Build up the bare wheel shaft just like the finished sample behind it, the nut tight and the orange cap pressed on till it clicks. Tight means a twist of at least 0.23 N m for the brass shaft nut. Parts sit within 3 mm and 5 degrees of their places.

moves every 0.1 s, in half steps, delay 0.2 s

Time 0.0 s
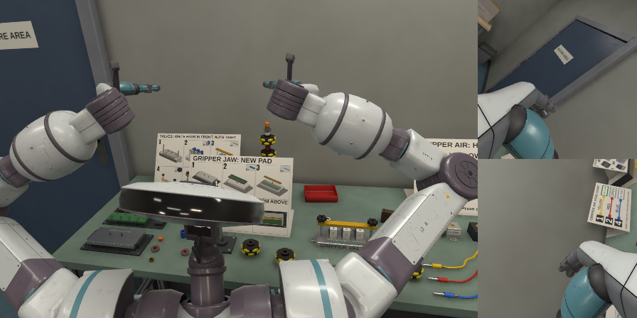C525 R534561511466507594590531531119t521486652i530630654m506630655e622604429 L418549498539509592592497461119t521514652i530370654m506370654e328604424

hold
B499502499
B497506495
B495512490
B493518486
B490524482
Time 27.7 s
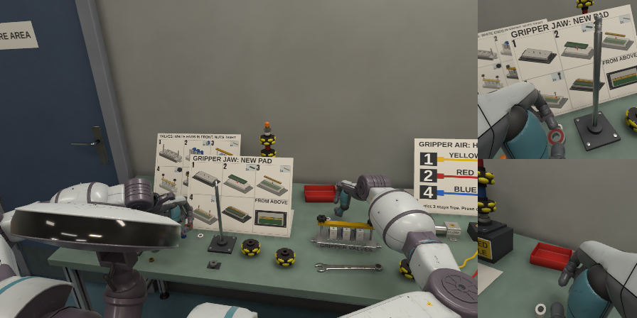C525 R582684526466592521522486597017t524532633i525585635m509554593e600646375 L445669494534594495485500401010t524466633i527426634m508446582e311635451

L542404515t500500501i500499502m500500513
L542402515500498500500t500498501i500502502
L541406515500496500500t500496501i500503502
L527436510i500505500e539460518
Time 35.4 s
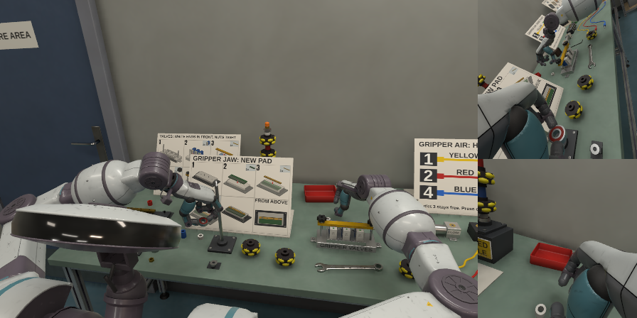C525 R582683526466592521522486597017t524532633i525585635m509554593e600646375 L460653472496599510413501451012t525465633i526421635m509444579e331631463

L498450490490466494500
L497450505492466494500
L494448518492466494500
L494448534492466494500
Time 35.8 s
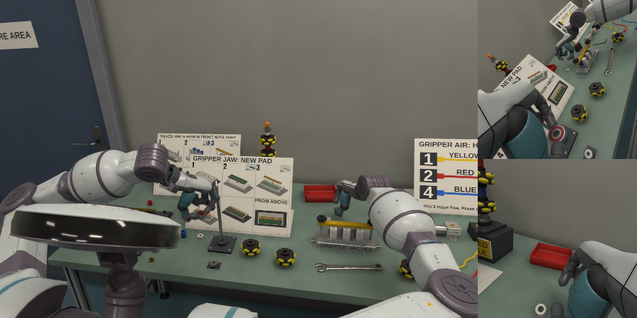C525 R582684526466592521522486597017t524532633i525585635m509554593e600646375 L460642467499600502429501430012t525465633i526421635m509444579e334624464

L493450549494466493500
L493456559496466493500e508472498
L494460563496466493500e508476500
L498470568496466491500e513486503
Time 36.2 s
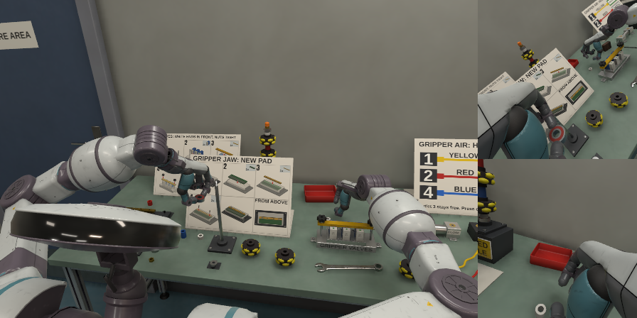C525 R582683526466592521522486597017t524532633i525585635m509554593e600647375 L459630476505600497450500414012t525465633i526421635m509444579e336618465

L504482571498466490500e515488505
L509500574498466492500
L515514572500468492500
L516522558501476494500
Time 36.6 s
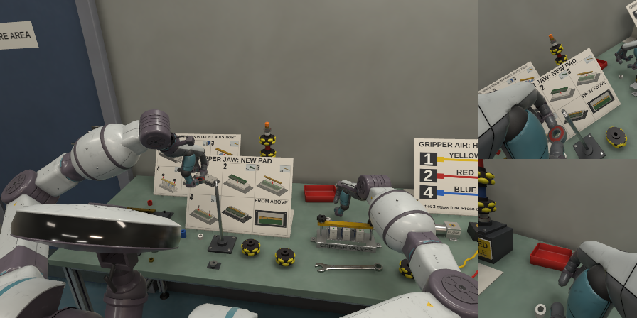C525 R582683526466592521522486597017t524532633i525585635m509554593e600647375 L459625491513599496474499404012t525465633i526421635m509444579e340615466

L513520538501486496500i502510496
L506512517
L501504504502498500500
hold
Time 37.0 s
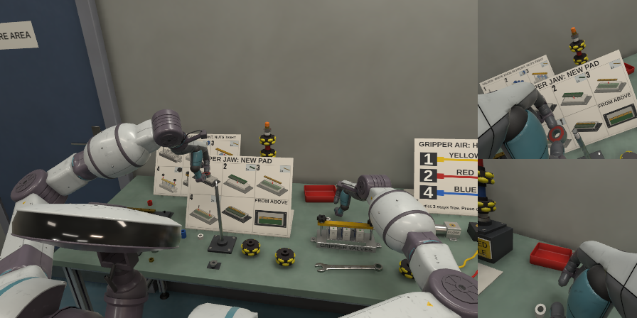C525 R582684526466592521522486597017t524532633i525585635m509554593e600647375 L462629502517598497489499401012t525465633i526421635m509444579e343618468

hold
L527506494508500500500
L551512488516500500500
L541514490e525494509
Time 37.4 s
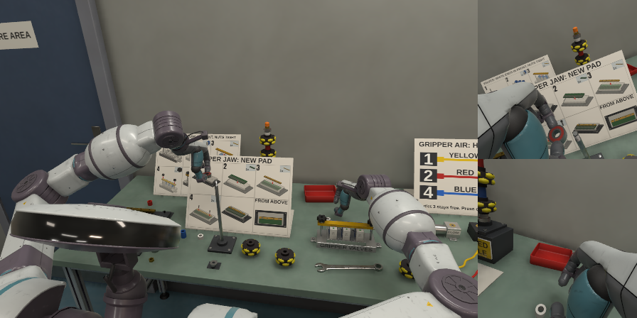C525 R582683526466592521522486597017t524532633i525585635m509554593e600647375 L463629502517598499490501401012t525465633i526421635m509444579e345618468

L516514496504498499500
L498516500501492498500
L496522501500486500500
L500524498500482500500
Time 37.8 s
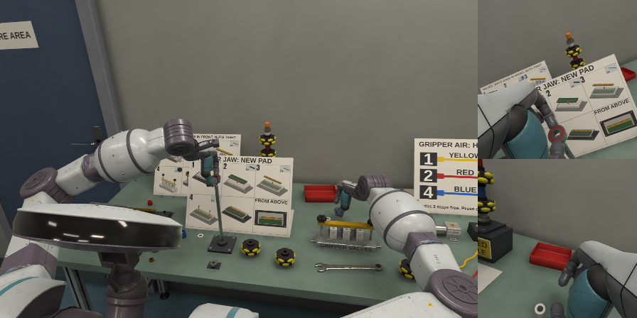C525 R583684526466592521522486597017t524532633i525585635m509554593e600647375 L470632500517598506491507401012t525465633i526421635m509444579e348618469

L503524495500486500500
L502516500500506500500
L499510504500526502500
L496508507500534500500
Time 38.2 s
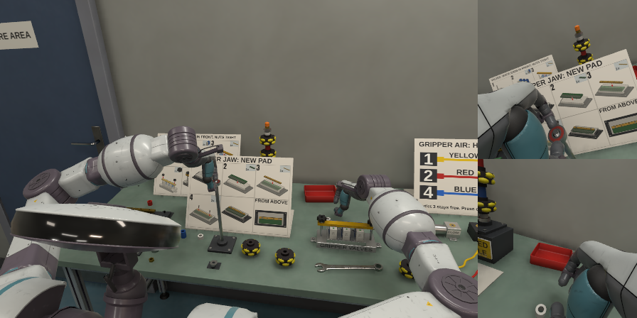C525 R582684526466592521522486597017t524532633i525585635m509554593e600647375 L470637500517598508500508400012t524465633i526421635m509444579e349620470

L498508509500532500500e469518491
L501510504500506500500t500492498i501510495e487504497
L500510498500480498500
L501510498500482500500
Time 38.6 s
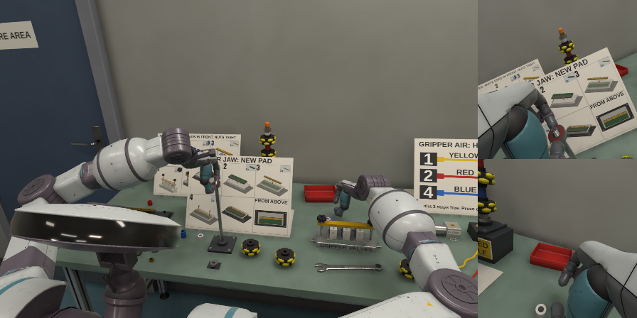C525 R582683526466592521522486597017t524532633i525585635m509554593e600646375 L469639501517598504479508402012t525465633i527421635m509444579e345622469

L502502500500492500500
L498498500500498500500
hold
R498502500 L500502500
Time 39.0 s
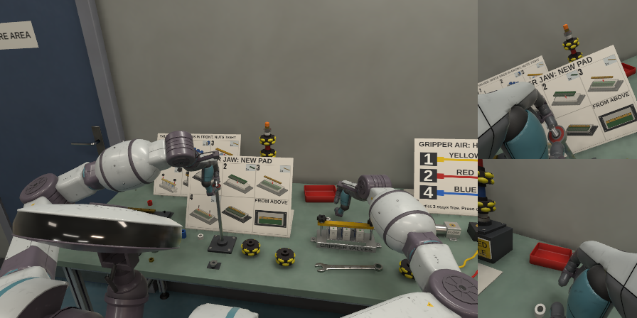C525 R582683526466592521522486597017t524532633i525585635m509554593e600647375 L469640501518598506490508401012t524466634i526422634m509444579e346622469

R495512503495504497500 L500510500499500496500
R489524505490508492500 L500522500497502488500
R477536507485512489500 L498542500497502480500t501492497i501508497
R474548510482516486500 L498562500498502476500e451560485
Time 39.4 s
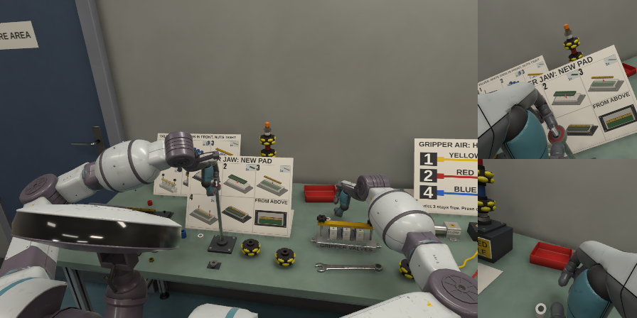C525 R582685526468593519524488596017t524532633i525585635m509554593e600646377 L469641501520598505490508401012t524466634i526422634m509444579e344625469

R476554510482516486500 L498582500498502482500e459562485
R480548509485512489500t500502500i500498500 L500596500e475558489
R489540505490508492500t500505500i501495500 L500604500500500498500e484556492
R496530501 L500602500e490554492
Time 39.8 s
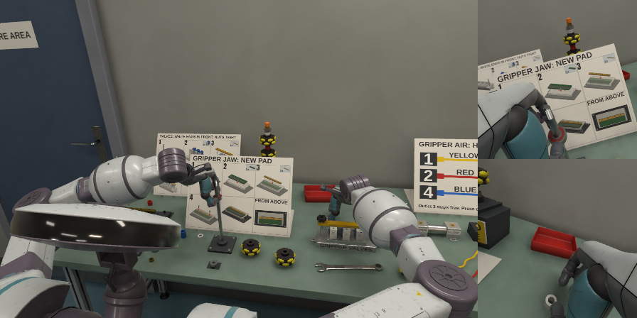C525 R577696527478597510533497594017t524532633i525585635m509554593e596646384 L470656501532595503489507401013t524466634i526421635m509444579e337637467

R500516498i501495500 L500602500e492554492
R500504500i500495500 L500600502e489554490
R500502500498500500500t500501500i500495500 L500596502e489548490
Rt500502500i500495500 L500584502e494542491
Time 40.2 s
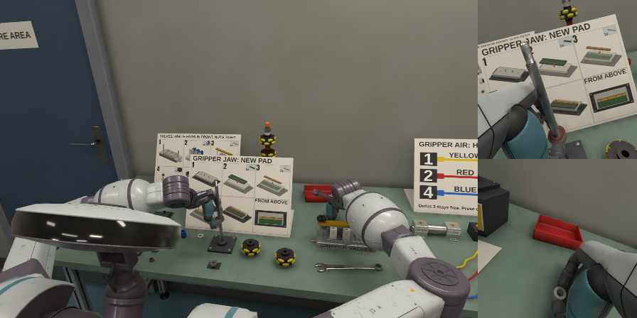C525 R576701528481598508535499594009t524537633i526579635m509554593e596647385 L470678501532595503489507401013t524466634i526421635m509444579e335649465

R500500502500500500500t500499500i500499500 L500560502e494530493
Rt500502499i500497498m500500497 L500538500t501494498i501506498e499518496
R500502500t501506497i501495496m500499496 L500518500t500498499i500502499
Rt501507497i501494497m500499496 Lt500501501i500500499
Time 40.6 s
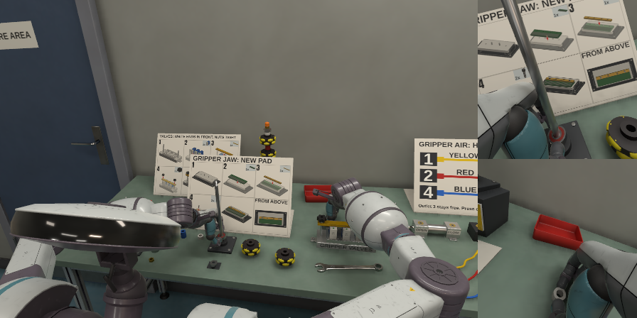C525 R576701528480598507535500594008t524537633i526576636m509554593e596647385 L470694501533594503489507401013t524466634i526421635m509444579e334656463

Rt501508497i501492497m500500496 Li500500499
Rt500505499i501495499m500500496 Lt499502501
Rt500502500i500497499m500500496 Lt499503501i500499500
Rm500500496 Lt500505501i500498500
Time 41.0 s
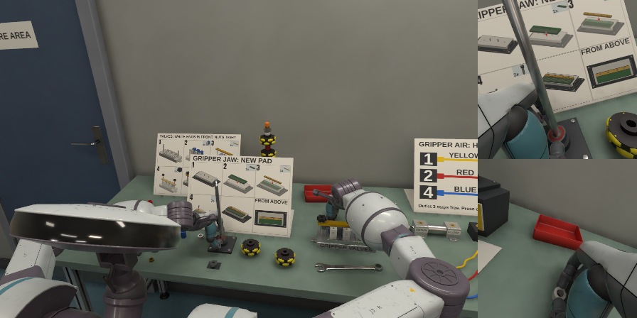C525 R576701528480598507535500594005t525539632i527574635m509554587e596647385 L470695501533594503489507401013t525465632i526419635m509444579e334656463

Rm500500496 Lt499509502i499493500m500501504
Rm500500496 Lt499509502m500500507
Lm500500507
R500498500m500501498 Lt499506502m500500507
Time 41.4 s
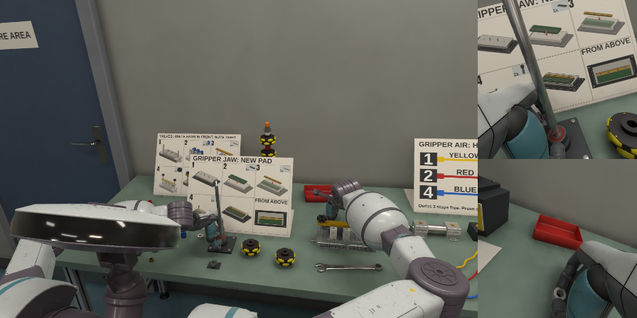C525 R576701528480598507535500594006t524538633i527575635m509554582e596647385 L469695501533594503489507401020t525470632i525415635m509445581e334656463

R500484500 Lt499501501m500501506
R500464500 L498498500t500501500i500501501m500501506
R496434499 L486492501t500496499i500503500
R488410495 L470486503t500494499
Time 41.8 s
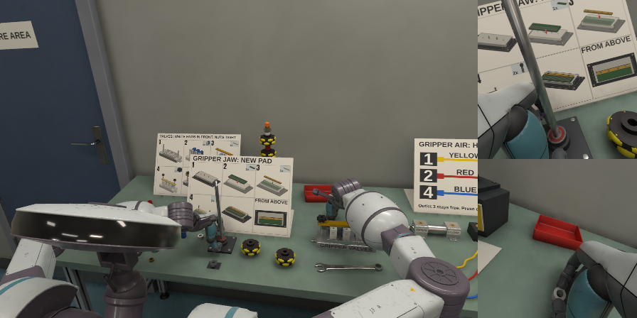C525 R576699528480598507535500594006t524538633i527575635m509555580e596646385 L470696501533594503489507401026t524475634i525412635m509445590e334656463

R475398489 L444478507500496498500
R461400484e502458500 L420474511499492496500t500496500i500501500e432480463
R448408479t501504499i501496499m500501500 L411480515498484492500t500501500i500502500m500500499e423484454
R436416474500502500500t501505498i501495498m500501499 L412488519495474487500i500501500m500500499e431494452
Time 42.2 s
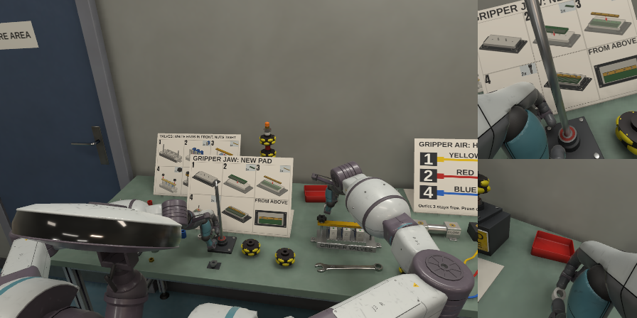C525 R572680526480598508535500594006t524538633i527575635m509555580e596638385 L461692502533594504491507401019t524470633i525415635m509446593e323654458

R427430470t501506498i501494498 L423500520494470485500t500501500m499500500e445502458
R420442467498500500500i501494497 L435504519497470486500t500497499i500502499m500500499e454506463
R414448465t500507498i501493497 L441506520499468486500t500499500i500499500m500500501e462506468
R409450464498500500500t500507497 L443508518499468486500t500499500
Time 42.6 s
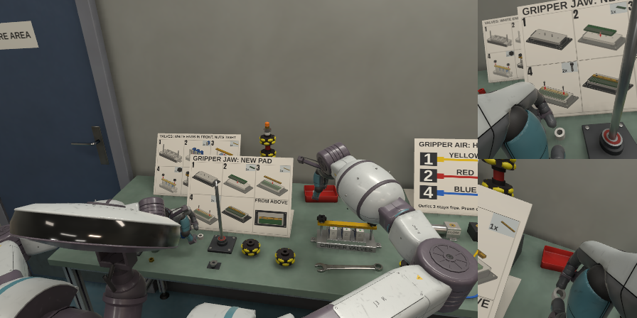C525 R558662520481598509536499593006t525538633i527574635m509556579e597631384 L443690506541591509511504401019t524470633i526416635m508446592e310654448

R409454464t501509497i502491496 L444508515499470486500m500500501
R407454464 L448508516501472487500
R407454464 L462504513502478491500
R407454464 L475504508501486496500
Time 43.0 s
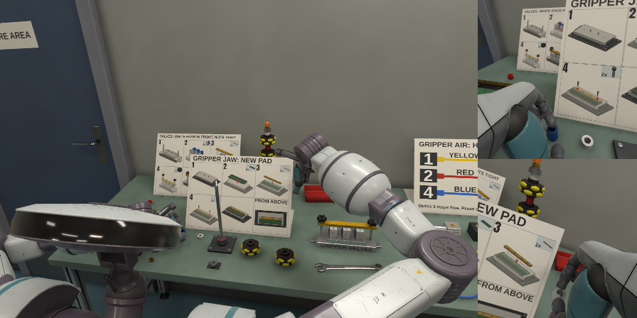C525 R538651512481598508537499593006t524539633i527574635m509556579e595627386 L431691511548586518534501406018t524469633i526415635m508446593e303655442

R409454464498500500500e482468527
R407454462e480466529 L498502500500498500500
R407454464e475464533
R406456467498500500500e470464538
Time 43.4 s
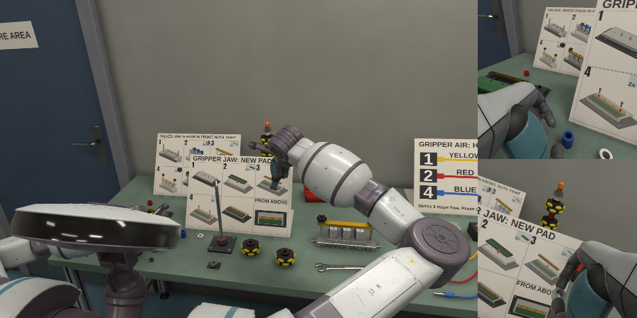C525 R518641505481598508537499593006t525539633i527574635m509556579e591621392 L426692512549584523542500409018t524469633i526415635m508446593e302656440

R405458471e465464543 Le500492502
R402462476e456462549
R400472487
R404486496
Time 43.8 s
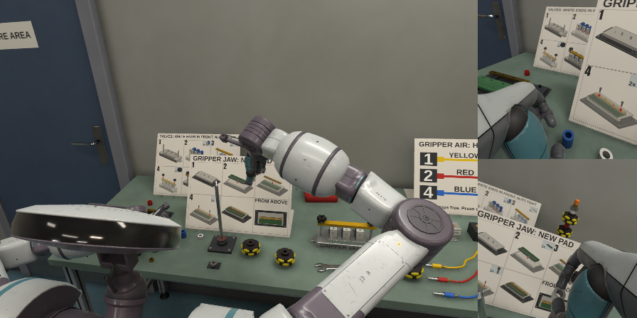C525 R497632498481598508537500593006t525539633i527574635m509556579e584612401 L426692512549584523542500409018t524469633i526415635m508446593e302655440

R427494505t501507498i501492497
R455502511i501492496
R481504507t501508497i501491496
R496502501500502502500t501506498i501494497
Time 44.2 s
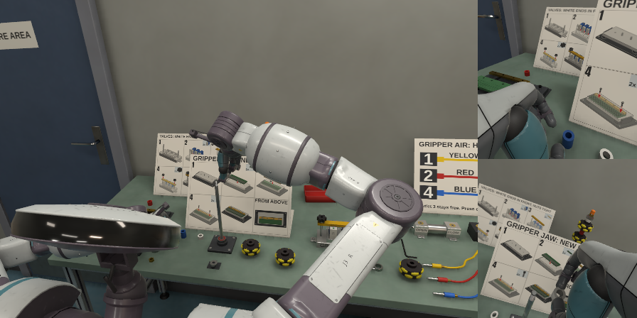C525 R479629497481598507537500593006t525539633i527574636m509556579e574609411 L426692512549584523542500409018t524469633i526415635m508446593e302655440

R502498500t500503499i500496498
hold
hold
Rm500500501
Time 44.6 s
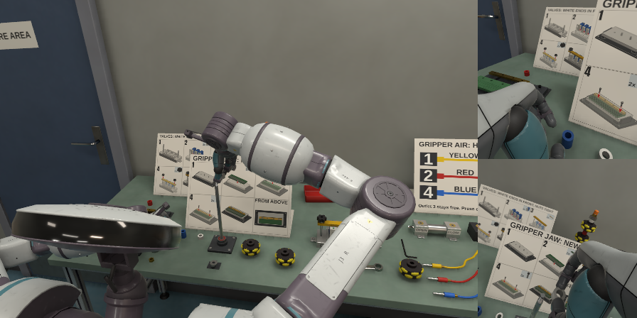C525 R478629498480598508538500593006t525538633i527574636m509556579e574609412 L426692512549584523542500409018t524469633i526415635m508446593e302655440

R488504503501500498500
R465508508503500495500
R459510510503500495500
R477512507
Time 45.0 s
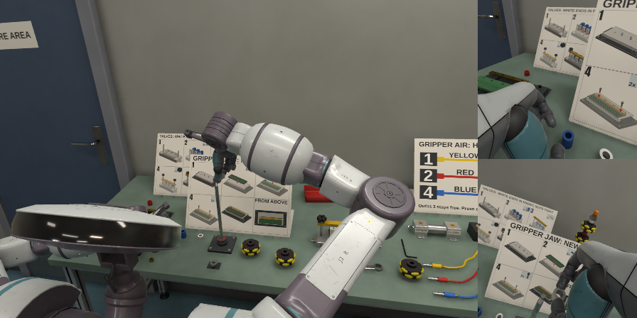C525 R476630498481598508538499593007t524538633i527574636m509556580e572608414 L426692512549584523542500409018t524469633i526415635m508446593e302655440

R497516503502504500500
R504520499502512501500
R501522498500516502500
R497524497500518500500
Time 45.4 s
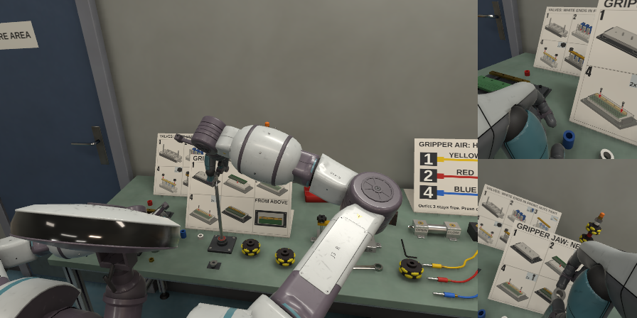C525 R472633500483598510540497592007t524538633i527574636m509556580e569609416 L426692512549584523542500409018t524469633i526415635m508446593e302655440

R496520499500506498500 L498500500
R500514502500484498500
R505510505500468500500
R506508507500464500500e526516479
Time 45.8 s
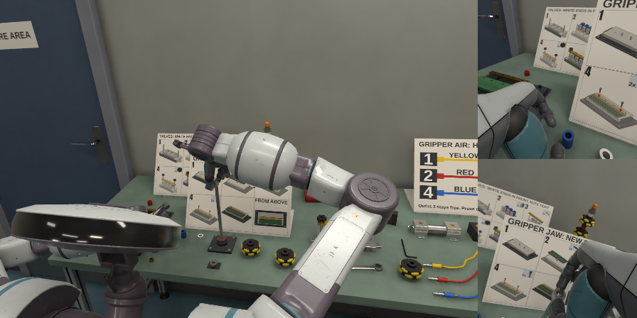C525 R472637499484598511546497589007t524538633i527574636m509556580e569610417 L426692512549584523542500409018t524469633i526415635m508446593e302655440

R503508505t501505499i501495498e517508486
R500510500500508502500t501506498i501494497m500500499
R498510499500520502500t501508497
R498504500500514500500t501507498
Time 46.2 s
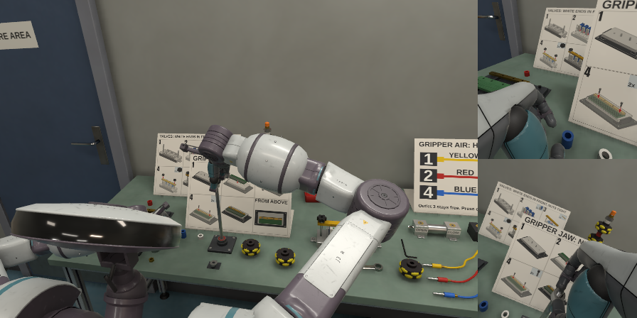C525 R473639500482598508530497595007t525538633i527574635m509556580e572613415 L426692512549584523542500409018t524469633i526415635m508446593e302655440

Rt501505498i501496498
Rt501506498i501495498
Rt501504499i501496499
R500508500500500502500
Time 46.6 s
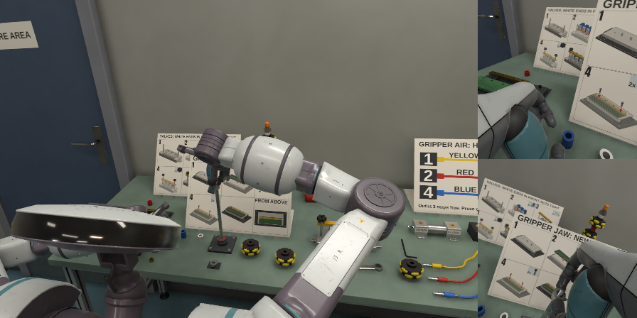C525 R472640500483598510538497592007t525538633i527574635m509556579e571612416 L426692512549584523542500409018t524469633i526415635m508446593e302655440

R500520500502500508500i500496498m500500501
R500546502505500513500
R500576502508498519500
R500598502506498515500t500505498i501496498
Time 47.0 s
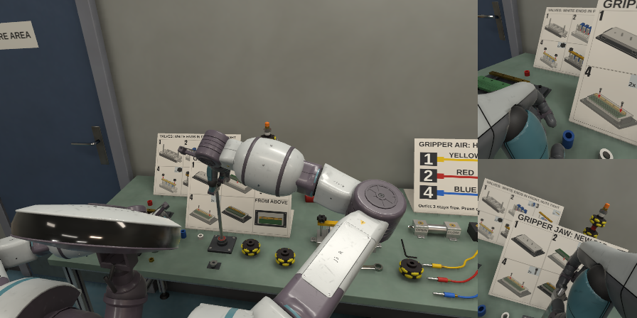C525 R472643500479597511538498592007t525538633i527574636m509556579e574616414 L426692512549584523542500409018t524469633i526415635m508446593e302655440

R500608502502500508500
R500612502
R500614502e507554494
R500612502e505552495
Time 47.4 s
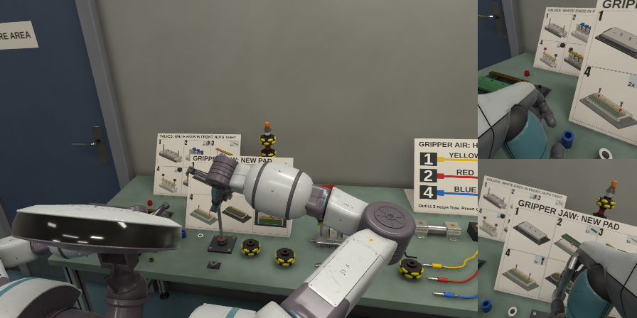C525 R472664500471595514538498593007t525537633i527574635m509556580e578631412 L426692512549584523542500409018t524469633i526415635m508446593e302655440

R500606502t501506498e503554495
R500588502t501507498i501495498m500500499e503546495
R500558502t501506498i501496498
R500530502t500503499i500498499
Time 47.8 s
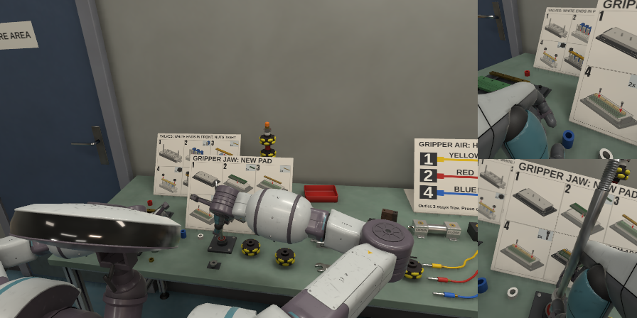C525 R472687500471595514538498593007t525537633i527573635m509556580e579642411 L426692512549584523542500409018t524469633i526415635m508446593e302655440

Rt499500500i499500500m500500501
R500504502t500499500i500501500m500500501
R500504502500500500500i500501500
Rt500498501i500501500
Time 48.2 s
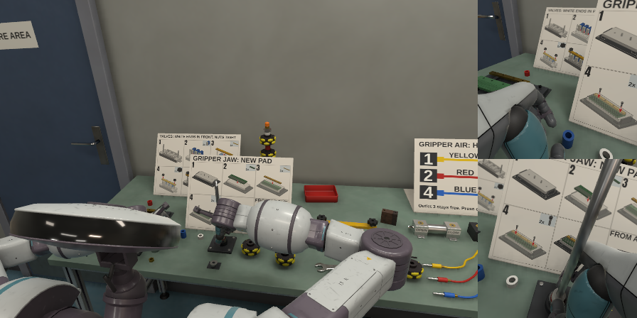C525 R472693500471595514538498593008t525537633i527574635m509556579e579644411 L426692512549584523542500409018t524469633i526415635m508446593e302655440

Rt500498501i500502500
Rt499494501i499505500m500500501
Rt499492502i499508500m500499506
Rt499493501m500500507
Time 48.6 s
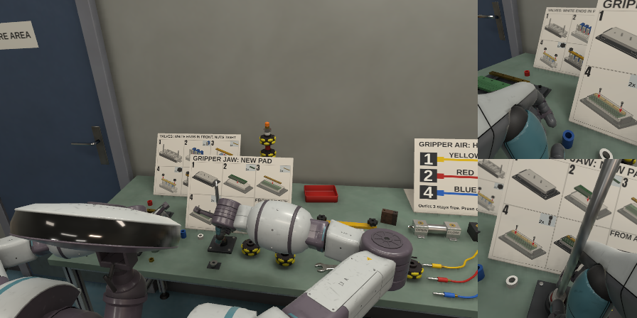C525 R472693500471594514538498593010t525536632i527576635m509556580e579644410 L426692512549584523542500409018t524469633i526415635m508446593e302655440

Rt499494502m500500507
Rm500500506
Rm500499505
R505500497t499495501i500503500m500499504
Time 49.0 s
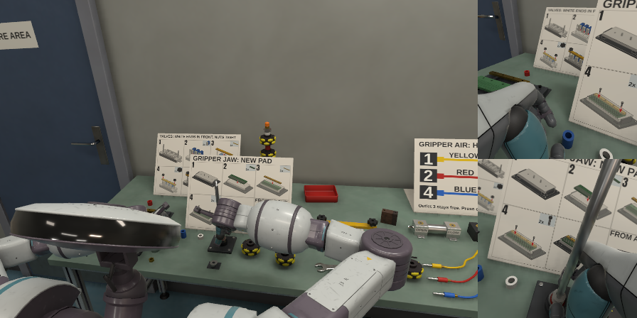C525 R472693500471594514538498593019t525530632i526583635m509555588e579644410 L426692512549584523542500409018t524469633i526415635m508446593e302655440

R515490494t500500499
R534482486t500502499i499503500
R556474477t500504500
R572470467500504502500t500502500
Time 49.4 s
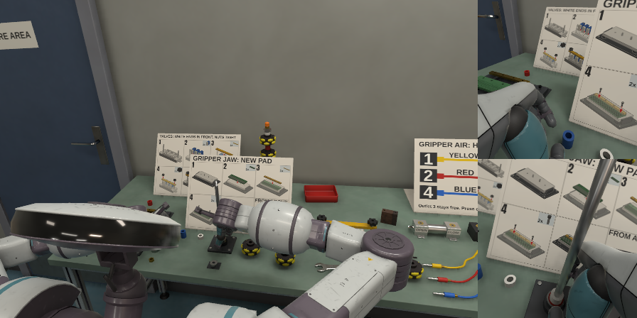C525 R474692499471595514538498593023t524527633i526586635m509554593e582644407 L426692512549584523542500409018t524469633i526415635m508446593e302655440

R579472461499506502500
R579478459499510504500e552482422
R576482457499512504500
R561488463497512503500
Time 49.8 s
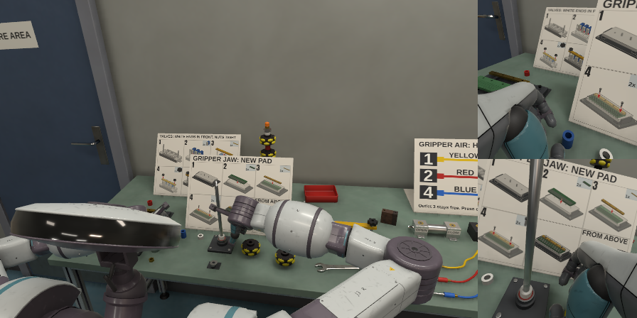C525 R490686491470594516541498591021t524530633i525587635m509554593e593641391 L426692512549584523542500409018t524469633i526415635m508446593e302655440

R542490476499508502500
R524496488
R509500496498502500500
hold
